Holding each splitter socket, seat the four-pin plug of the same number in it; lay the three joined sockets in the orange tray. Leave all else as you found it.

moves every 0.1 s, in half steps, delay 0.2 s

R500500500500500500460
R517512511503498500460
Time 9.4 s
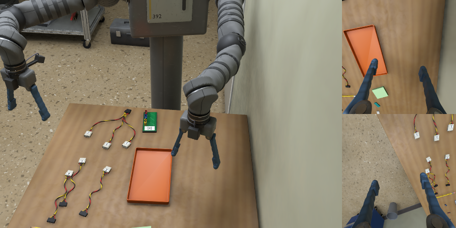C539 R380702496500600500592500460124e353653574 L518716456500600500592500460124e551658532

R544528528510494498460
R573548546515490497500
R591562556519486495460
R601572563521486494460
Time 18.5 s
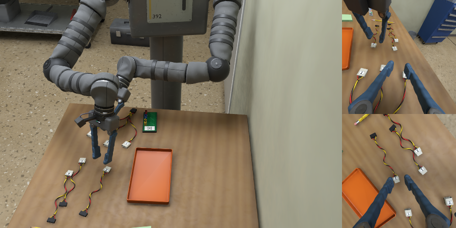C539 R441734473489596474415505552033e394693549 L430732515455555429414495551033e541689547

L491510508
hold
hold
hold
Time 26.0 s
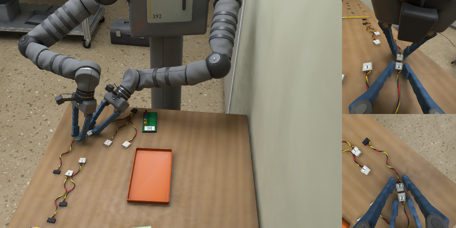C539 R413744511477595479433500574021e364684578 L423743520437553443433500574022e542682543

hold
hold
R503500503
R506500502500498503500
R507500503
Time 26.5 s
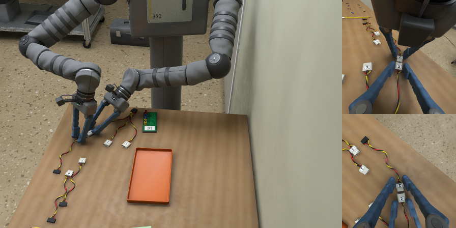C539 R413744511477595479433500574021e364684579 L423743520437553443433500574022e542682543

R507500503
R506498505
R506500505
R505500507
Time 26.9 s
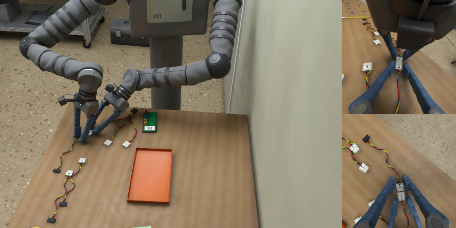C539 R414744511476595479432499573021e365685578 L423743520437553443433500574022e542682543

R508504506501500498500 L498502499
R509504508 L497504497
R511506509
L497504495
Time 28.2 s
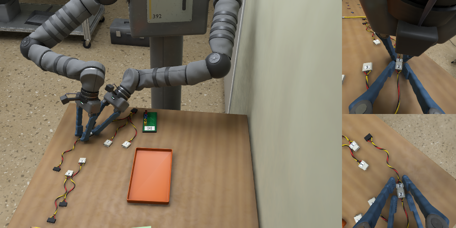C539 R415744513476595478432499574021e365685578 L423743520437553443433500574022e542682543

R522510518
R520510516
hold
hold
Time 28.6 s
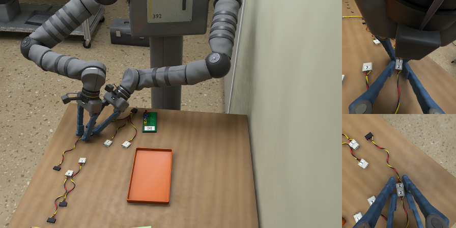C539 R416744514476595478432499573021e365685578 L423743520438554443433500574022e542682542

R514508511504500495500 L492504488
R508504506503500497500 L495504493
R502502501501500498500 L498502499
R497502497500500500500 L502502501
R495500496 L502502504
hold
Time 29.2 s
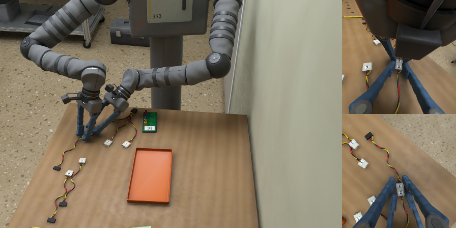C539 R416744514476595479432500573021e365685578 L423743520437553443433500574022e542682543

hold
hold
R498500499500500500510 L502500501500500500510
R500498500 L500498500
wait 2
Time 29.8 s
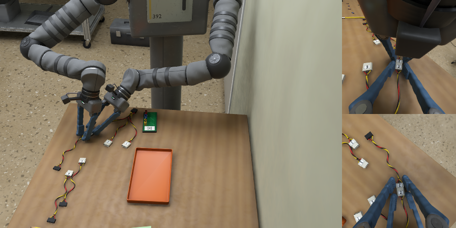C539 R416744514477595479432500573021e365685578 L423743520437552443433500574022e542683543

hold
hold
hold
hold
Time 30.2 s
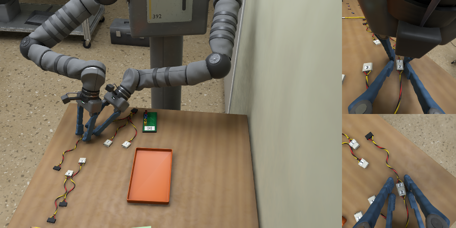C539 R416744514477595479432500573031e365685578 L423742520437552443433500574033e542682543

R502474481500494500500 L516476493500498500500
R506452461500484500500e505494478 L535454485499496502500
R508442429497462500500 L568442470497488503500
R513450408496440499500 L594448457495480503500
R511464394492424501500 L613462449493474505500
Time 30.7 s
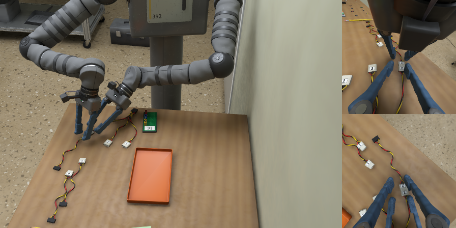C539 R417738508479595476425500567031e366684575 L429736518438552441431500572033e548680541

R514476390487418503500 L621478446493470505500e589512505
R514492390483420505500 L615494449493472505500
R513504395482428506500 L603508452493476505500
R510518418486450504500 L574520465495484503500
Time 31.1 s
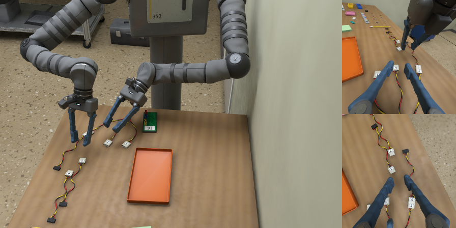C539 R419733492490594466405501532031e367684572 L446731510446548431421500562033e560681540

R501498508501504498500 L501500498500500500500
R497492536
hold
hold
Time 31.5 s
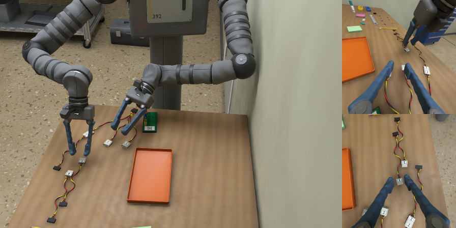C539 R420733485495592462401501515031e368685571 L451732508448547429419500558033e565682541

hold
L500500500
L492500501
L485500503
L479500504
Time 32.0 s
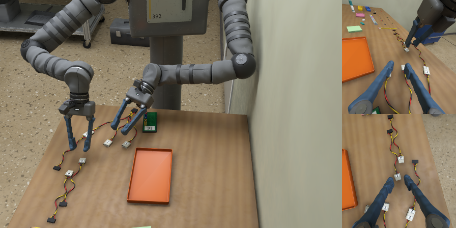C539 R420733486495592462402501518031e368685571 L451731508449547428419500558033e565682541

L485500503
R502500501
hold
hold
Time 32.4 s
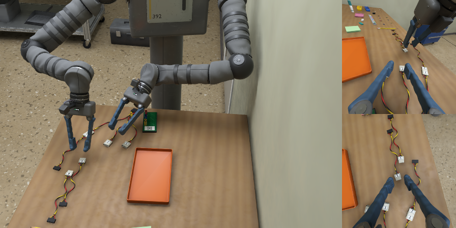C539 R420733486494592462402501518031e368685572 L449732508448547428419500558033e563682541

L504502485513500490500
L507506472528498481500
L519508467546496468500
L529512477558496460500
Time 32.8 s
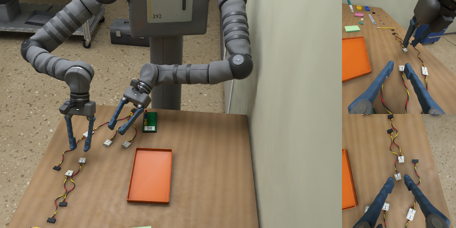C539 R420733486494592462402501518031e368685572 L449732507450551430419500558033e562679539

L538512487565494455500
L539512493564494456500
L535516498552496465500
L526518500536498478500
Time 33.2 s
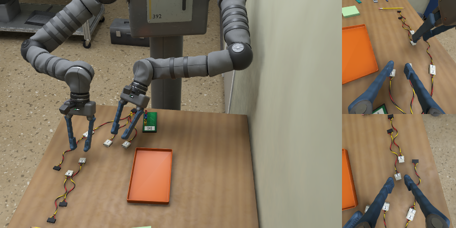C539 R420733486494592462402501518031e368685572 L453734503464577447417500556033e558666534

L517516501
hold
L503504500503500497500
hold
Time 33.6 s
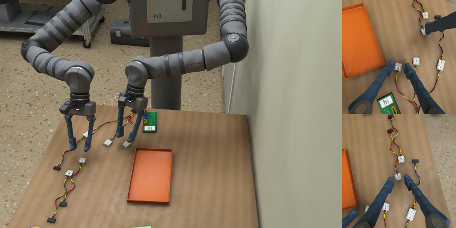C539 R420733486494592462402501518031e368685571 L458737503479592468416499554033e553659532

hold
hold
L500516500
L500530500
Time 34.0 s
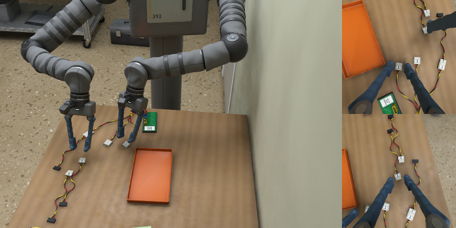C539 R420733486494592462402501518031e368685572 L458737503480593469416500554033e553658532

L500536500
L500530500
L500522500
L500516500
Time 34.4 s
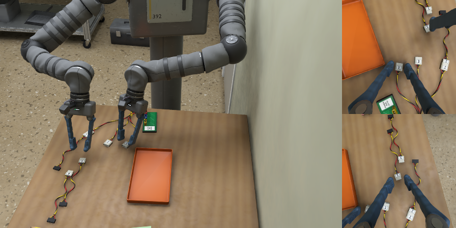C539 R420733486494592462402501518031e368685572 L458742503480593469416500554033e552662533

hold
hold
hold
L500502500500500500490
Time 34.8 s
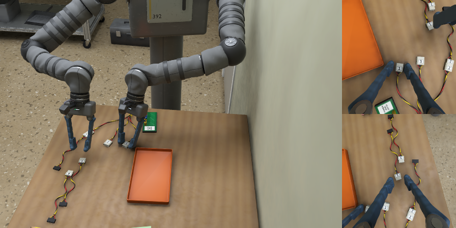C539 R420733486494592462402501518031e368685572 L458744503480593469416500554033e552663533

L500502500500500500490
L500502500500500500490
hold
L500502500500500500490
L500502500500500500490
L500502500500500500490
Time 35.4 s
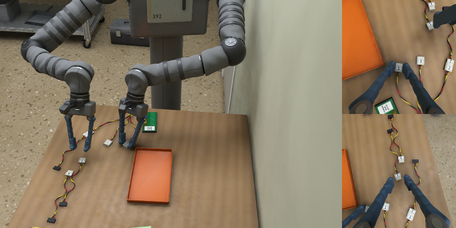C539 R420733486494592462402501518031e368685572 L458744503480593469416500554024e552663533

hold
hold
hold
hold
hold
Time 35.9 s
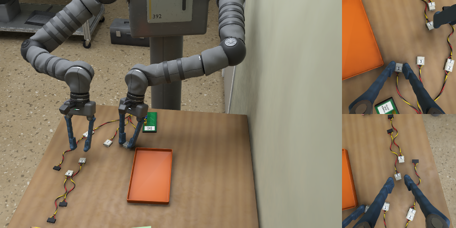C539 R420733486494592462402501518031e368685572 L458744503480593469416500554023e552663533

L498488499500488500500
L497478497503476500500
L497474495503458500500
L496480492504444498500
L496490492501432498500
L495496493500430497500
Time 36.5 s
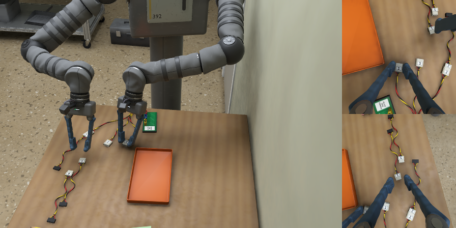C539 R420733486494592462402501518031e368685572 L458741502485593467408499540023e547660533

L497504495497434497500
L498508493496442499500
L498516496496460499500
L498520496497476500500
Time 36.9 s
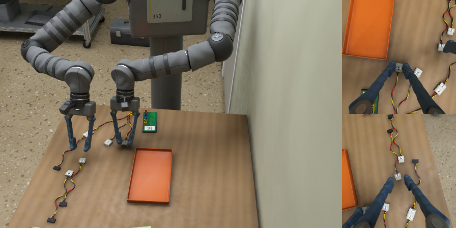C539 R420733486494592462402501518031e368685571 L457741501500593464400500501023e537659534

L498518499
hold
hold
hold
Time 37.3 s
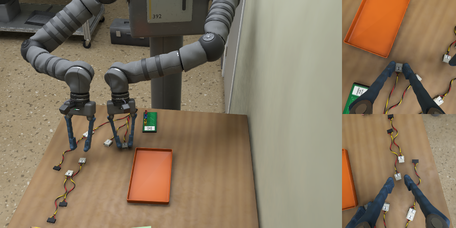C539 R420733486494592462402501518031e368685572 L457744500506593463401500486023e533661536

L503498500500500500510
hold
hold
hold
hold
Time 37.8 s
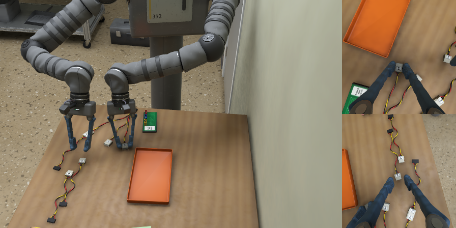C539 R420733486494592462402501518031e368685572 L457744500505593463401500486023e534660536

hold
hold
hold
R501504473495486503500 L502494501485512503500
R503508451491474505500 L502490504469526506500
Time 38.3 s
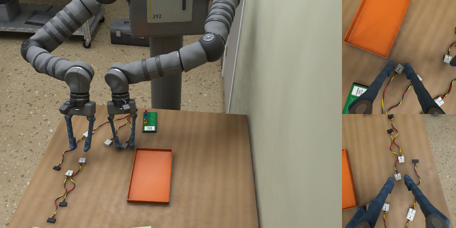C539 R420733486494592462402501518031e368685572 L457744500505593463401500486033e534660536

R505516450492474504500 L501490506451540510500
R504522467495484503500 L499492507438546510500
R503520484497492500500 L498494509433548507500
L498494512434544506500e537540504
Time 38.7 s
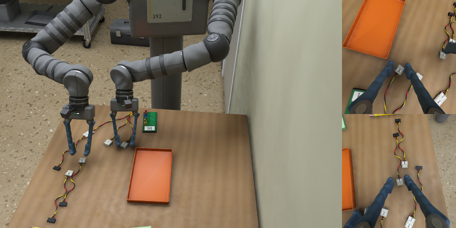C539 R421735479497591459400500506031e370686570 L458742501495584445400496502033e541660534

L498498512447536506500e534554512
L498500512461524504500e526550513
L499500504478512502500e514532508
hold
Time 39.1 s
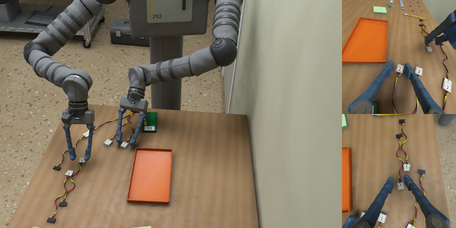C539 R421737478498591458400500504031e370687570 L458742502478561424404498526033e545665535

L500500500496502499500
hold
hold
R500516500 L500504503500510500500
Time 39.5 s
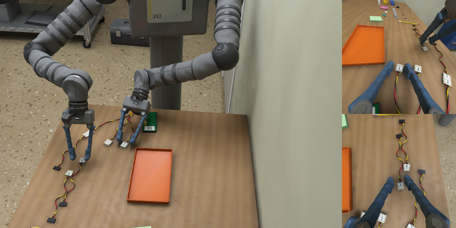C539 R421737478498591458400500504031e370687570 L457742503473553420405500532033e547669536

R500530500 L499508504500516500479
R500538500 L502508504500516500500
R500532500
R500522500
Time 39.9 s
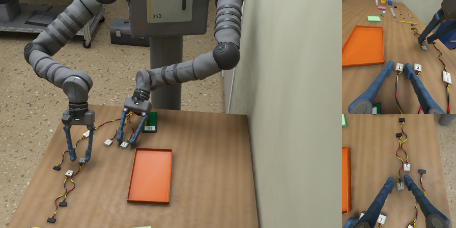C539 R421740478498591458400500504031e371688571 L457742503469553421407500537033e549668535

R500514500 L500502500
R500508500
hold
hold
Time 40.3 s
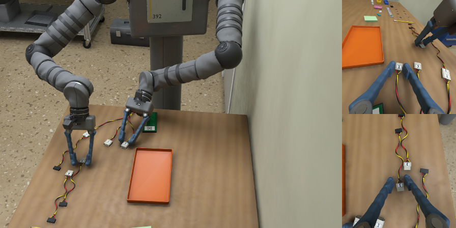C539 R421744478498591458400500504031e371689572 L458743504466552422408500540023e549667535

R500504500500500500490
R500504500500500500490
R500504500500500500490
hold
R500504500500500500485
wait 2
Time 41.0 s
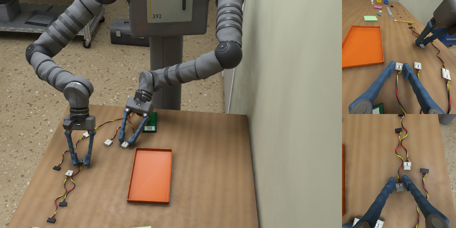C539 R421744478498591458400500504022e371689572 L458743504466553422408500540023e549667535

hold
hold
hold
hold
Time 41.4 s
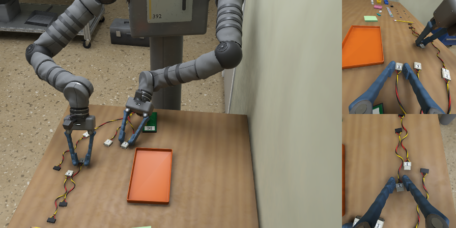C539 R421744478498590457400500504021e371689572 L458743504466553422408500540023e549667535

hold
R505480504 L497474500502498501500
R511456509499500494500e493488499 L495448503502496507500
R526434519494500475500 L487428507501484527500
R540432527492498452500 L483430512502474548500
R547442530490496433500 L480444512501466565500
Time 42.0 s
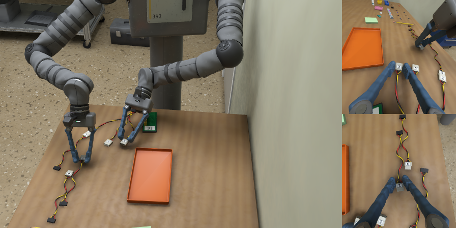C539 R423738479502590457400504504021e369688573 L457736504466552422407495537023e551665534

R550452530492496424500e449468585 L481454511502464574500e515586535
R549460529493494420500e461480587 L483466512503464577500e510588542
R546466529494492418500e478498582 L483472512504468578500
R541470525497492418500e494518572 L483476512504470581500
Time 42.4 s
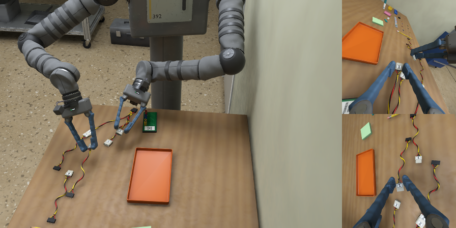C539 R430730484534582454408539501021e362683582 L454728506464541416410462520023e554675538

R538474526500492418500e517546562 L484480510504474581500
R537476524503490420500e539570547 L486482512504478581500
R536476526506486420500e566598535 L486484512504480581500
R536478526507482421500e596618521 L486486512504484581500
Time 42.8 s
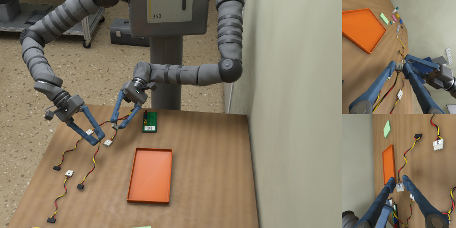C539 R439725490574552457441581497021e362688597 L450723508463525410440420503023e554692548

R536478526509480422500e616622503 L487488510504486581500
R534480525508478429500e615604488 L487490510504490572500
R529484521508480442500e600578478 L490492510504494562500
R519492515504486463500e565546480 L493494505501498540500
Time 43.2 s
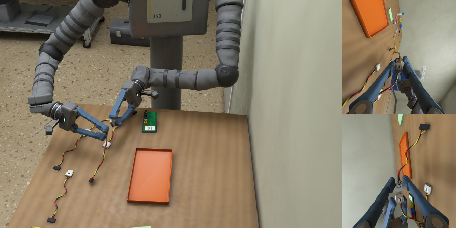C539 R443722494592520466478598497021e374703599 L448721510463512408478403497023e554700554

Re533520488
hold
hold
hold
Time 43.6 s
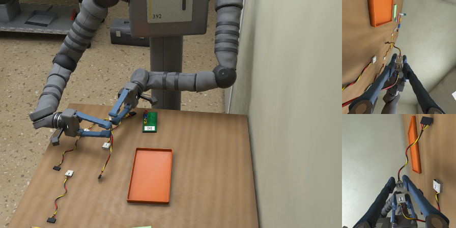C539 R446721496596500474500600499021e388713597 L447720511463504407501400496023e553704559

R500498503501500498500e507504503
R501496506500500497500e515510507 L503500500
R499498507e518514509
R499500507e519512508
R499500507e518512507
